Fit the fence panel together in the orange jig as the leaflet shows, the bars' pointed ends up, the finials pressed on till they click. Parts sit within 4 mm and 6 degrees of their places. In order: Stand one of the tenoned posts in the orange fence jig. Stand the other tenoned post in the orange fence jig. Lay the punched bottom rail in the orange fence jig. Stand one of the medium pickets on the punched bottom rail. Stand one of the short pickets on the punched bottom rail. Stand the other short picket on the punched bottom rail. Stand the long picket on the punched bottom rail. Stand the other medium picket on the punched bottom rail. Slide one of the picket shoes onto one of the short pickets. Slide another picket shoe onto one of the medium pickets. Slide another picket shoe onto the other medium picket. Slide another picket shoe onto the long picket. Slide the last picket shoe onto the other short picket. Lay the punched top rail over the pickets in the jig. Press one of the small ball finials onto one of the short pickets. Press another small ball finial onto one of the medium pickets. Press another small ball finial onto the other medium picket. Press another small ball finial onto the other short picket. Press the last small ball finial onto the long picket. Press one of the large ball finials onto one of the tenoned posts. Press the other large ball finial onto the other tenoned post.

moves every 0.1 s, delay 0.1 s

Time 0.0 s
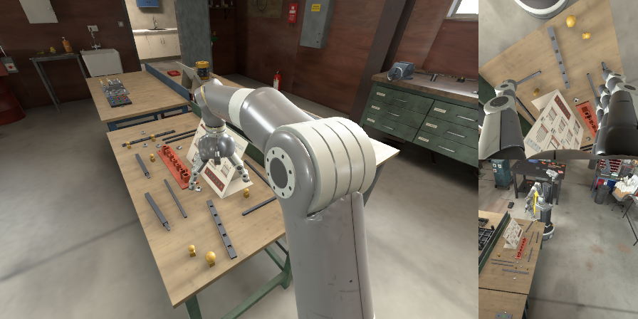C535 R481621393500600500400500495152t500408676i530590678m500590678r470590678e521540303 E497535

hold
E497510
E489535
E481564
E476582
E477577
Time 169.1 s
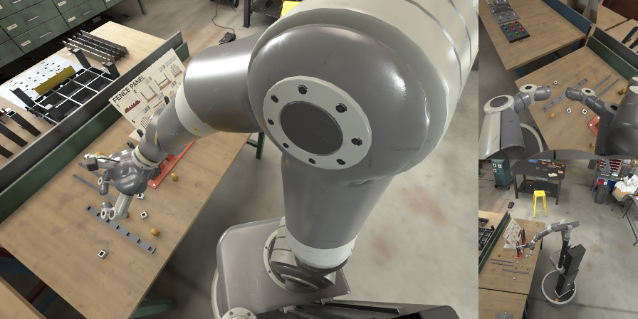C558 R410633302427560468459499591024t500475658i530625657m500523660r470624657e515523278 E490558

B457496564
B461496558
B465497553
R501500501 B469497546
B474497539
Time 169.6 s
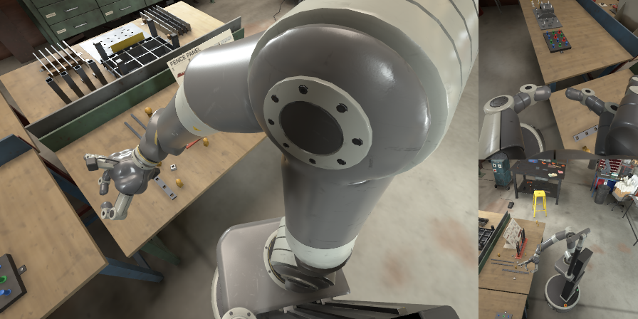C558 R410633302427560468459498591024t500475658i530625657m500523660r470624657e515523278 E490558

B478498531
B484498522
B489498515
R501500502 B494498508
B500498505
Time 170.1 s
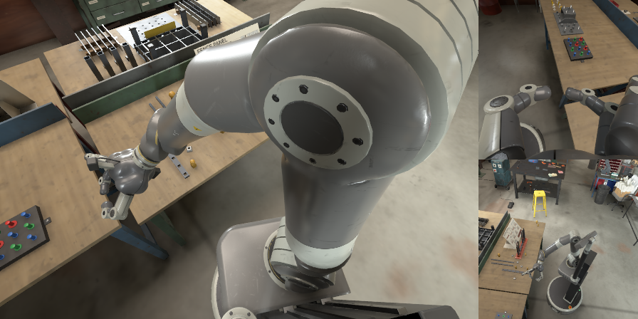C558 R410633302427560468459498591024t500475658i530625657m500523660r470624657e515523278 E490558

B506498511
B512499523
R499500500 B518499536
B523500547
R499500500 B528500558
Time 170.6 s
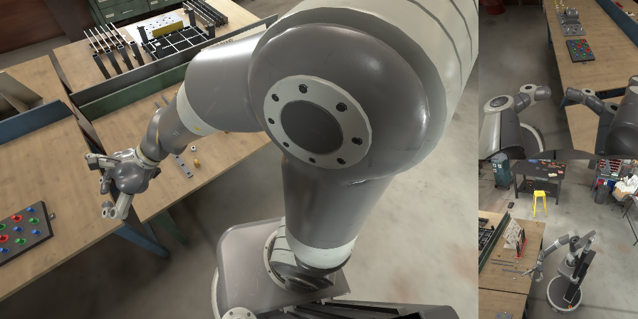C558 R410633302427560468459498591024t500475658i530625657m500523660r470624657e515523279 E490558

B533501568
B537502577
B541503582
R500500499 B544504585
B547504588
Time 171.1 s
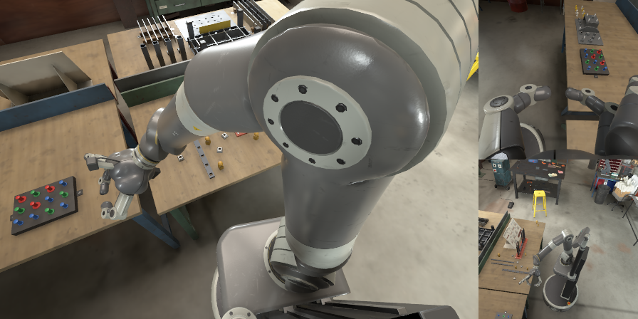C558 R410633302427560468459498591024t500475658i530625657m500523660r470624657e515523278 E490558

B548505588
B548505589
B548505586
B547505583
B545505579
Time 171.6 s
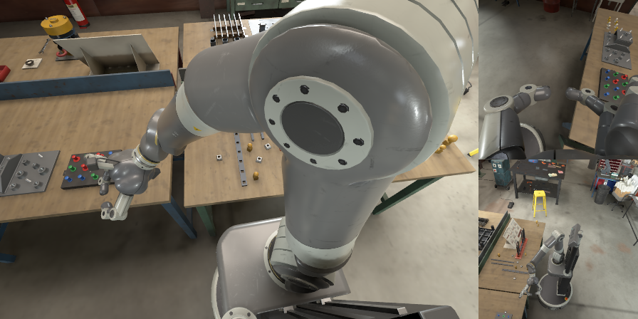C558 R410633302427560468459498591024t500475658i530625657m500523660r470624657e515523278 E490558

B543505573
B540504566
B535504558
R500500501 B530504549
B525503539
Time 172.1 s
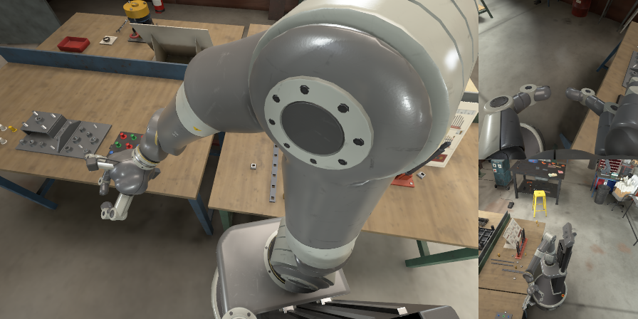C558 R410633301427560468459499591024t500475658i530625657m500523660r470624657e515523278 E490558

B520503528
B514502520
R501499500 B508502511
R501500500500501500500
hold
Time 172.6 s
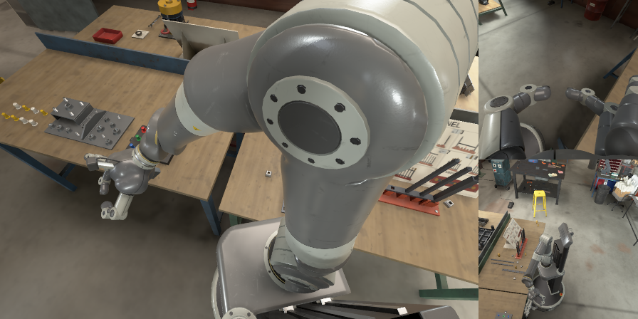C558 R410633302427560468459499591024t500475658i530625657m500523660r470624657e515523278 E490558

hold
hold
hold
hold
hold
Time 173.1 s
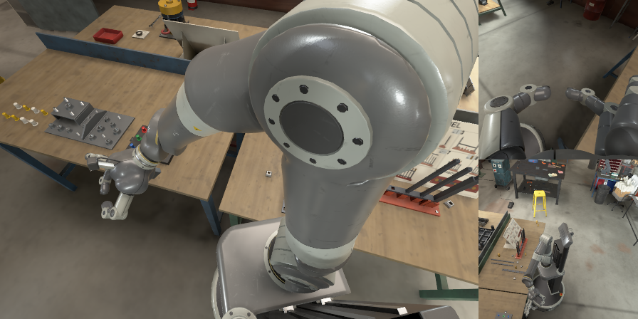C558 R410634302426560469460499592024t500475658i530625657m500523660r470624657e515523278 E490558

hold
hold
R507502506503500500500 B500500500
R514504514507501499500
R523506523511501498500
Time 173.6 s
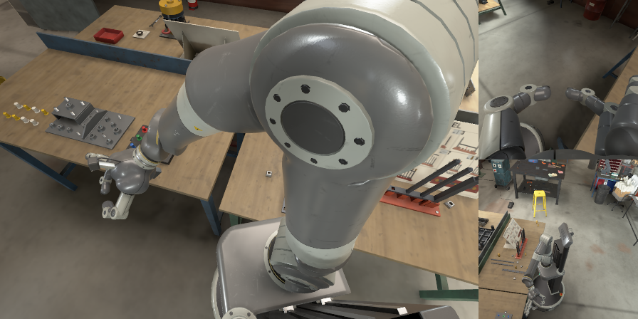C558 R412634303426561470460497592024t500475658i530625657m500523660r470624657e516523278 E490558

R530508529514500498500
R537511535516500497500
R542514539517500496500
R545516540515500495500
R546517540513500495500
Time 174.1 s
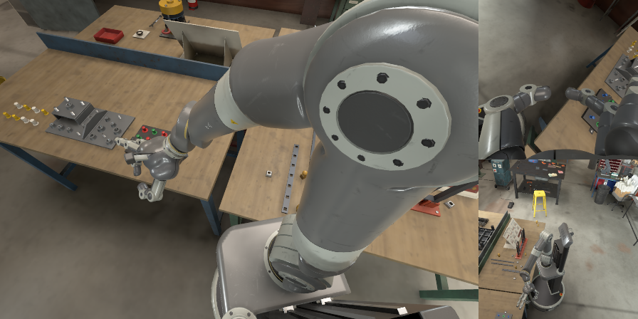C558 R429639320429569488460475588024t500475658i530625657m500523660r470624657e524521276 E490558

R547518540512499494500
R547518539511499494500
R548519537510499493500
R549519536509498493500
R549519535508497493500
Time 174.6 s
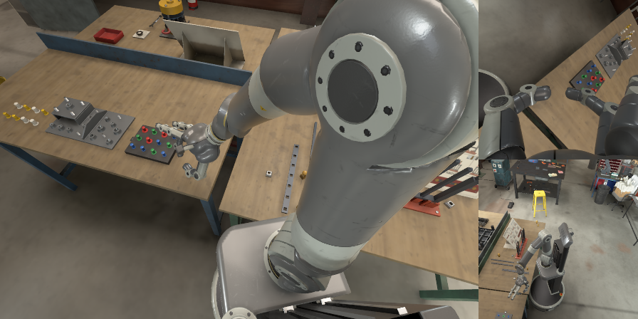C558 R455649342436577503455460580024t500475658i530625657m500523660r470624657e524522280 E490558

R550519534507498492500
R551519533507498492500e485506521
R551519532507497492500
R551520532506496492500
R552520531505497492500
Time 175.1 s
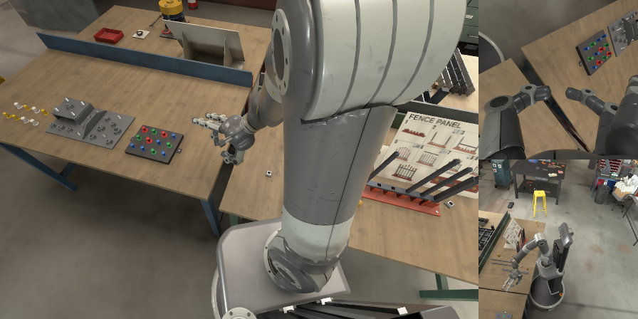C558 R483659360446584510445456571024t500475658i530625657m500523660r470624657e517525292 E490558

R553520529505497492500
R553519528505496491500
R554519527504496491500
R554520526503496492500e498518537
R554521525503495492500e500521537
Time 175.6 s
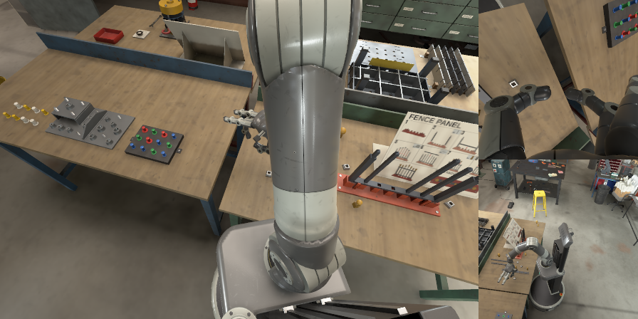C558 R513670376458590514433459562024t500475658i530625657m500523660r470624657e514532311 E490558

R554520525503495492500e505522536
R555520524502495492500
R556521522502495492500
R556522522501495492500
R555521521501495492500e516528532
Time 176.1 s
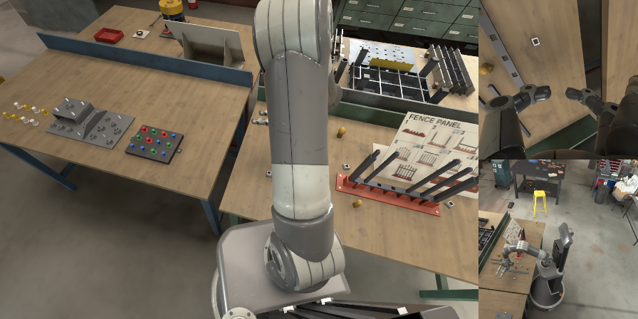C558 R544682390469594513422467553024t500475658i530625657m500523660r470624657e518545331 E490558

R555522520501495493500e517530530
R555523520500494493500e521531528
R556523519499494493500e524532526
R556523519499494493500e525534524
R555524518499494493500e525536522
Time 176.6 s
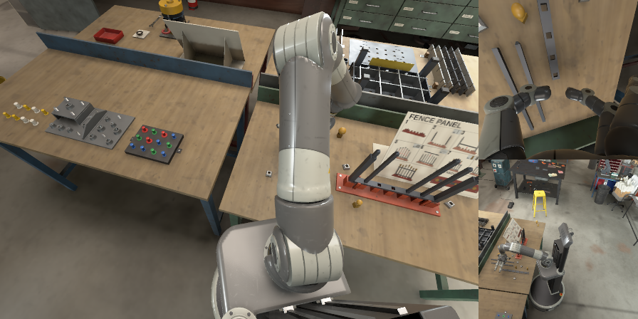C558 R575695400480598509413478544024t500475658i530625657m500523660r470624657e530562348 E490558

R553525518499494493500e524538520
R545524516499493493500
R536523513499493493500
R523519508499494494500
R511515505499496495500
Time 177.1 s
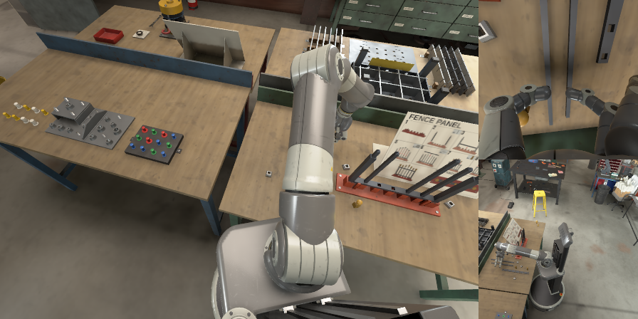C558 R602708409490599503406490532024t500475658i530625657m500523660r470624657e544582358 E490558

R503508503499498496500
R500502501500499498500
hold
hold
R500506500
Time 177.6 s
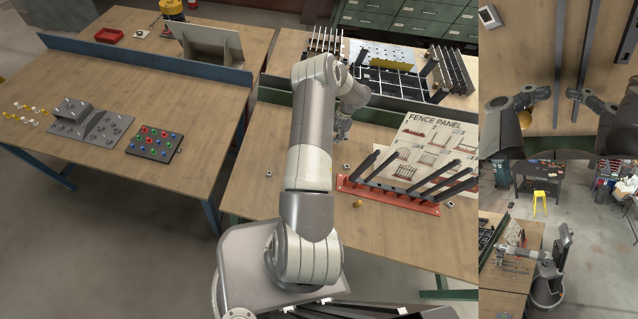C558 R605713410495600501404495528024t500475658i530625657m500523660r470624657e544587360 E490558

R500512500
R500516499
R500518499
R500516499e501511503
R500511500e500509503
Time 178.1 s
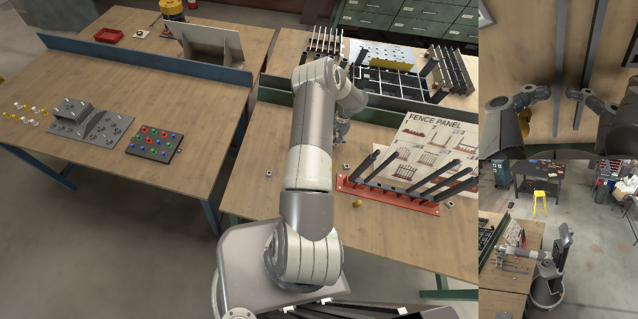C558 R605719410495600501404495528024t500475658i530625657m500523660r470624657e546591361 E490558

R500506500e500504501
Rm500500501e500501500
hold
hold
Rt500504500m500497501
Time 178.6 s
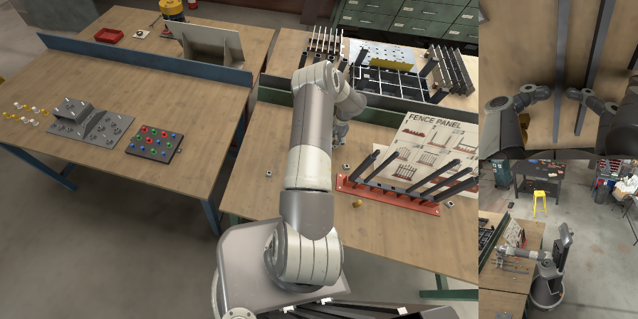C558 R605722410495600502404494528024t500475658i530625657m500523660r470624657e546593362 E490558

Rt500505500m500496500
Rm500495500
Rt500503500m500495500
Rt500503500m500495500
R501503499500501499500m500495500
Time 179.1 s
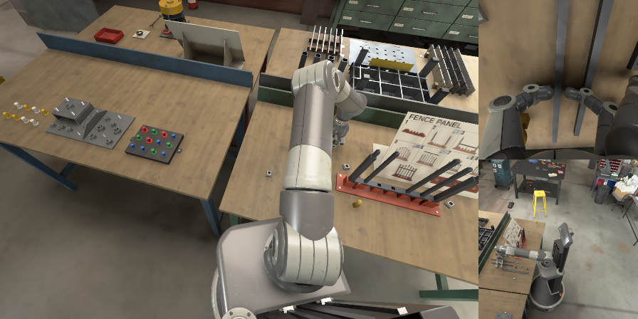C558 R605722410494600502404494528017t500480658i530625657m500520660r470624657e546592362 E490558

Rt500503500m500495500
Rt500503500m500495500
Rt500503500m500496500
Rt500504500m500501501
Rt500504497i500497502m500492496r500498502
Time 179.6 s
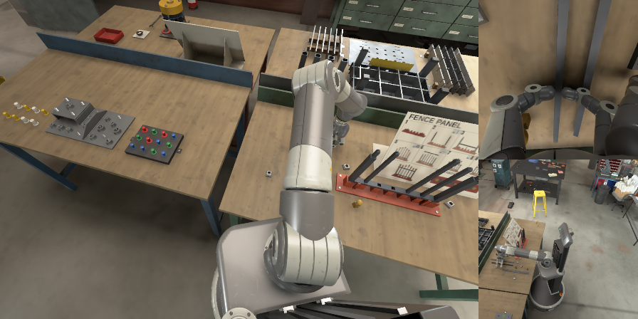C558 R605722410494600502404494529009t500483658i530625657m500515660r470624657e546592361 E490558

Rt500509493i500494505m500483490r500494505
Rt500513490i500493506m500476484r500493506
Rt500513491i500492506m500478486r500492506
R499502500t500514492i500492506m500478487r500492506
Ri500492506r500492506
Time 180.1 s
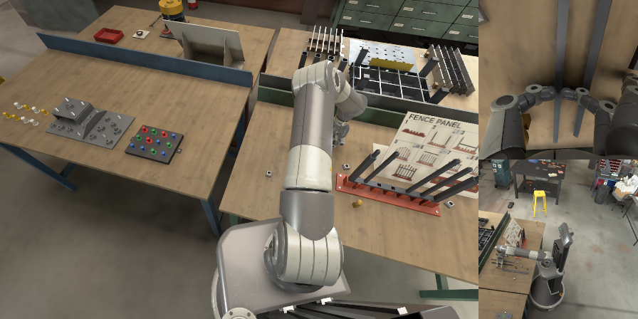C558 R605722410494600502404494529005t500485657i530616664m500513658r470617663e546592361 E490558

Ri500492505r500492505
Ri500492505r500492505
R499500500i500492505r500492505
R499497500t500514491i500492505r500492505
R500496500i500492505r500492505
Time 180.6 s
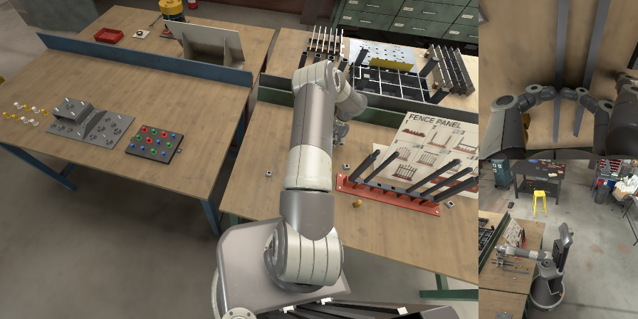C558 R605722410494600502404494529005t500485657i530607670m500513659r470606670e546592361 E490558

R501496500i500493504r500492504
R501495500r500493504
R499493500
R495486499i500497501r500495502
R488478498
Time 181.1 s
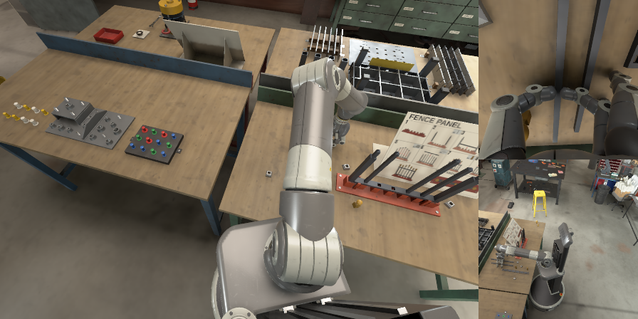C558 R604719409495600502404494529005t500485657i530600674m500513659r470597676e545591361 E490558

R475472497i500497501e477475494
R463473494i500496501e468472492
R453479493e464474491
R449484493e463476489
R447490493e464481489
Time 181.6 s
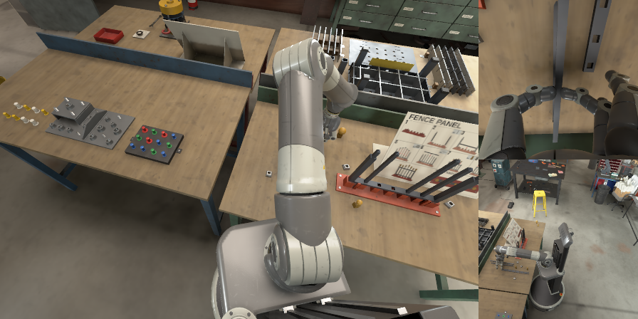C558 R587707407495600502404495529005t500485657i530594676m500513659r470595676e532577357 E490558

R446494492e464484488
R445497492e466488488
R446499492e467490488
R446503492e468493488
R447506492e469496489
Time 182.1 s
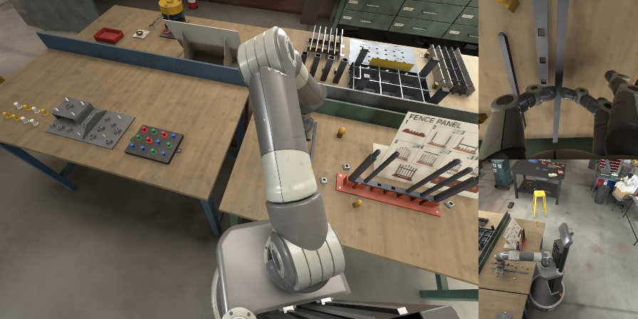C558 R557705403496600502404495529005t500485657i530594676m500513659r470595676e512568350 E490558

R448510493e470500490
R450514493e472504492
R455518493e476508495
R462520494e481510497
R477515496e489509500
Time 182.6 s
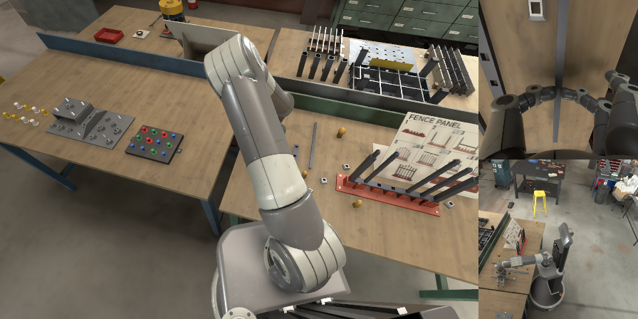C558 R530713399495600502404495529005t500485657i530594676m500513659r470595676e496569345 E490558

R491509499500499501500e497506502
R498506500
R499506499
R498505500
R498505500
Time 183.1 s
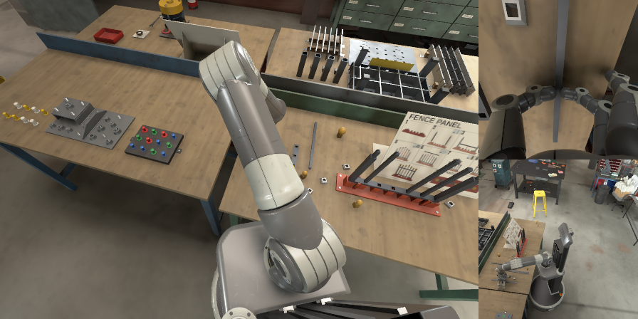C558 R525719398495600501404495528005t500485657i530594676m500513659r470595676e493573346 E490558

R498505499
R498505499
hold
hold
hold
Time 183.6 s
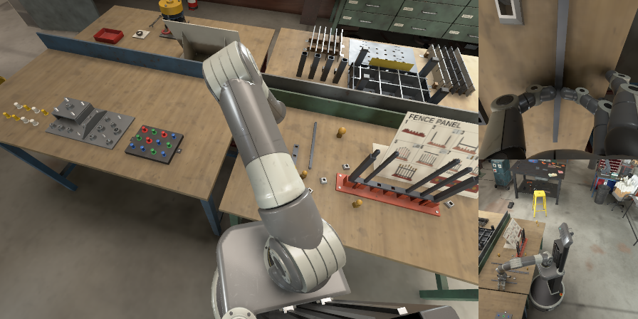C558 R525721399493600502404493529005t500485657i530595676m500513659r470595676e494574347 E490558

hold
Rt500507496m500488494
Rt500499500m500499500
Rt500498500m500501500
R499500499t500497500m500503500
R499493499t500496500m500505500
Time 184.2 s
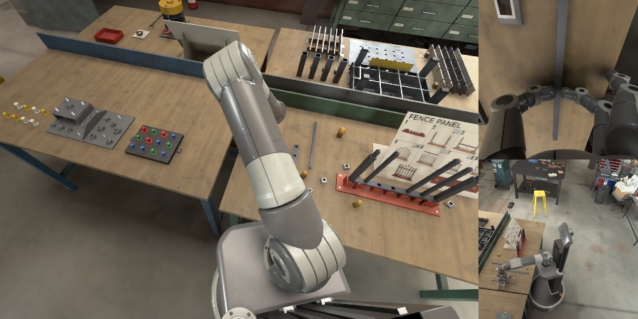C558 R525720399493600502404493528006t500484657i530595676m500513659r470595676e494574347 E490558

R499486499t500492500i500509496m500508500r500506497
R500482499i500519490r500519489
R500483500i500518490r500520488
R501490501i500516490m500503501r500519488
R500497500i500513491r500514490
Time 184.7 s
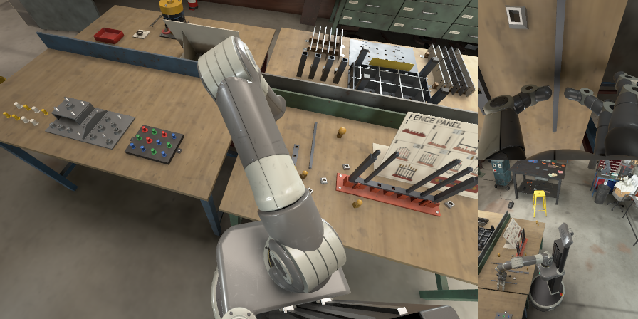C558 R524713398494600502404494528021t500476657i530610668m500521659r470609668e493569344 E490558

Ri500510492
Ri500506494r500505496
R500500500500501500500i500503497
R500499500500504500500
R500497500500508500500i500502499r500501499e492502497
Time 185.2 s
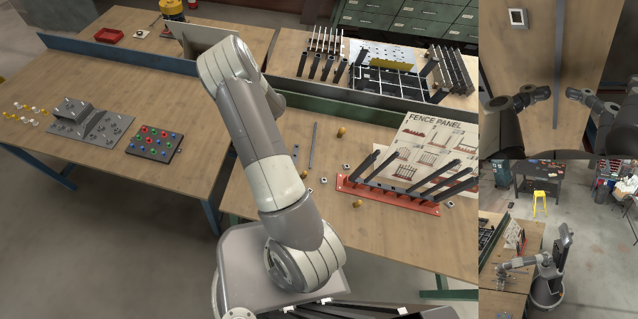C558 R524713398495600502404494529024t500475657i530623658m500522660r470624658e493569343 E490558

R501496501500514500500
R501496502500519500500
R502496504500523500500
R503496507500525500500
R503497510500526500500e486511499
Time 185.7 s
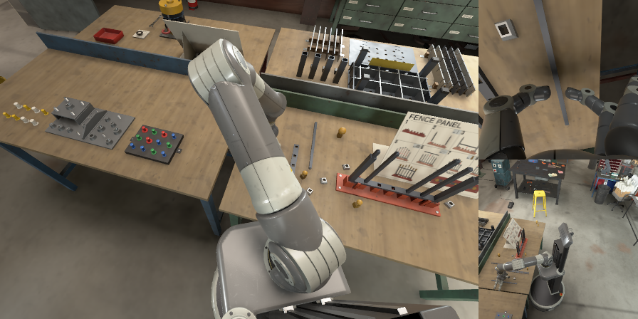C558 R525711399495600503417494556024t500475657i530625657m500523660r470625657e488570342 E490558

R503498511500527500500
R503499512500527500500
R504499511500527500500
R504498512500527500500
R504499512500527500500e489517501
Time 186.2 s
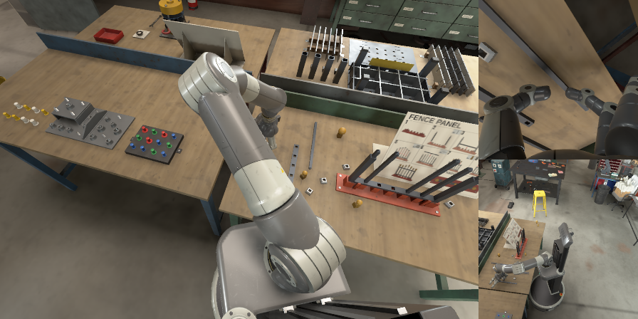C558 R527710405498600505456495590024t500475657i530625657m500523660r470625657e482577342 E490558

R504499512501526500500e489518501
R504499512501526500500
R503499512500527500500
R504499511500527500500
R504499512500527500500
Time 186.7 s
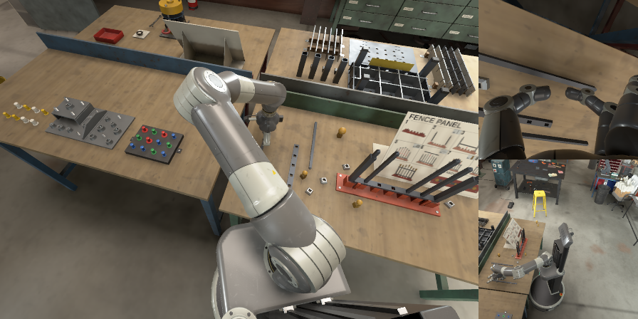C558 R529709412501600505507495600024t500475657i530625657m500523660r470625657e477586343 E490558

R504499512500526500500e494519503
R504499512501526500500
R503499512501527500500
R504499512500527500500
R505499512500527500500
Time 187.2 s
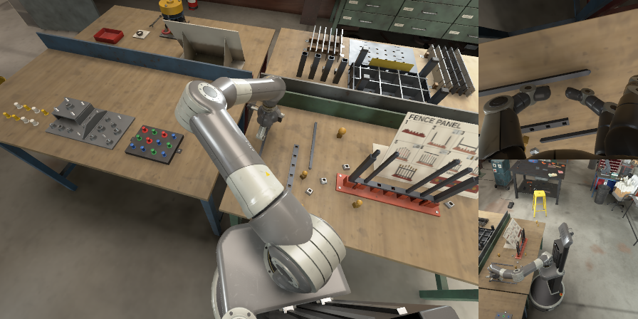C558 R531709419503600504555495583024t500475657i530625657m500523660r470625657e475596345 E490558

R504499512500527500500e500518504
R504499512501526500500e500520504
R504499512501526500500
R504499512501527500500
R504499512500527500500
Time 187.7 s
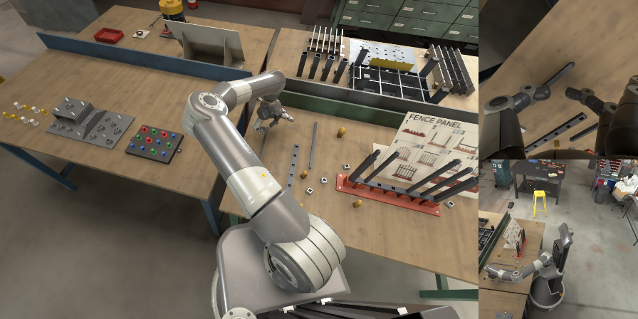C558 R534708425505600502589494545024t500475657i530625657m500523660r470625657e476605348 E490558

R504500511500527500500
R504504510501526500500
R503506508501525500500e506518506
R501508505500523501500e504518503
R501509503501519501500
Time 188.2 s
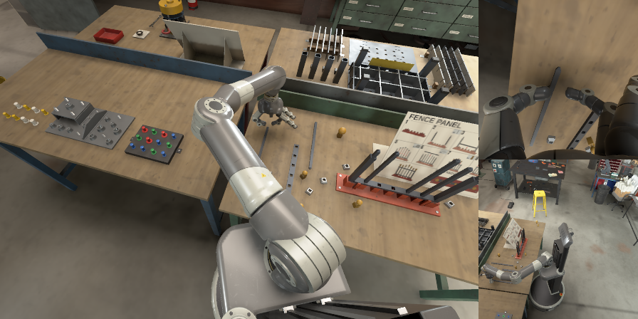C558 R535709431506600499600494495024t500475657i530625657m500523660r470625657e479614351 E490558

R501509501501514500500
R500506500500509500500
R500503500500504500500
hold
R500500500
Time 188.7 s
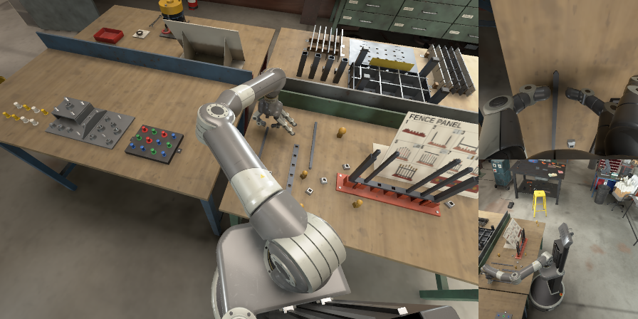C558 R536712431505600498596494471024t500475657i530625657m500523660r470625657e481619352 E490558

hold
R500501500
R499505501
R499511502
R499516502
R500518501
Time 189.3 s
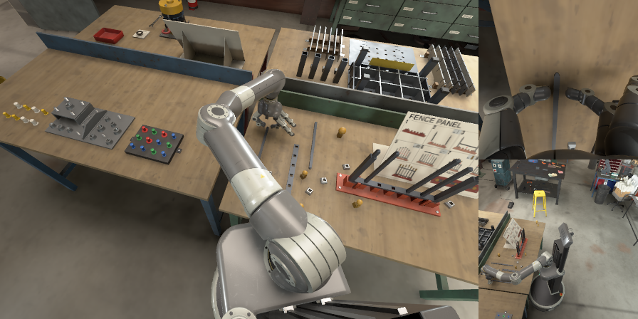C558 R535715432505600498596495471024t500475657i530625657m500523660r470625657e481620352 E490558

R500516501
R500512500
R500506500
hold
Rt500500501
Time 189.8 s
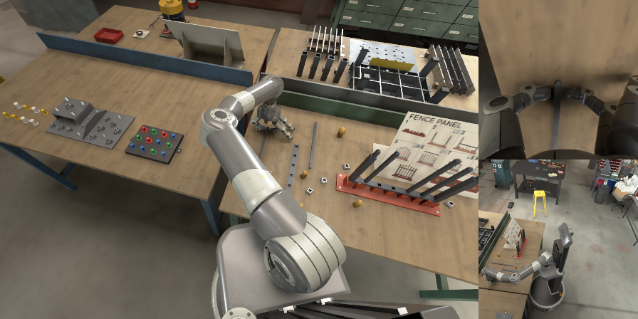C558 R535722432505600498596495471024t500475657i530625657m500523660r470625657e482624353 E490558

hold
Rt500503501m500496500
Rt500504501m500495500
Rt500504501m500495500
Rt500504501m500495500
Rm500495500
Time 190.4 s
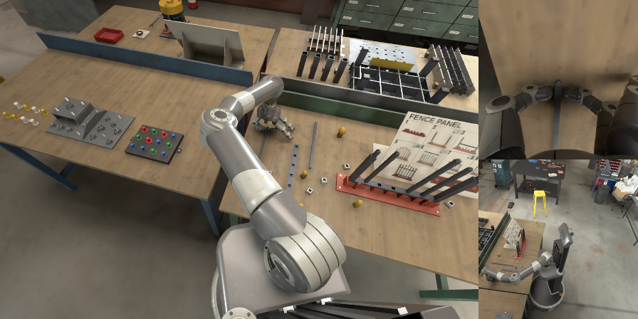C558 R535722432505600499596495471017t500478657i530625657m500518660r470625657e482624353 E490558

Rt500503500m500495500
Rt500503500m500499500
Rt500504500m500501500
Rt500501499i500499501m500495497r500499501
Rt500506496i500496503m500485492r500494505
Rt500511492i500492506m500476485r500493506
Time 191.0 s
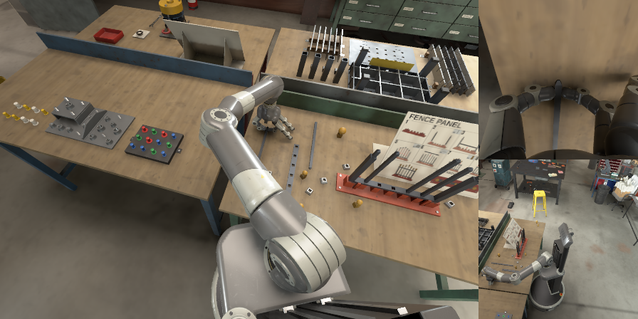C558 R535722432505600499596495471009t500483658i530625657m500515660r470625657e482624353 E490558

Rt500513492i500492506m500476485r500493506
Rt500514492i500492506r500492506
Ri500492506r500492506
Ri500492505r500492506
Ri500492505r500492505
